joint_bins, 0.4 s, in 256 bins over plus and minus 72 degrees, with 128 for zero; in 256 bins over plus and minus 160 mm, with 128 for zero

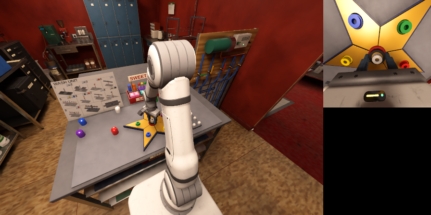R joints 6 18 124 0 38 -124, 479 -48 938, 1 0 -100, 89 46 0, 46. Torso joints 492. Base. Camera -1 114 1529, 66 -32 -68, -44 -90 0

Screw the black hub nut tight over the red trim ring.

128 129 127 128 129 210 82 128 128 128 128
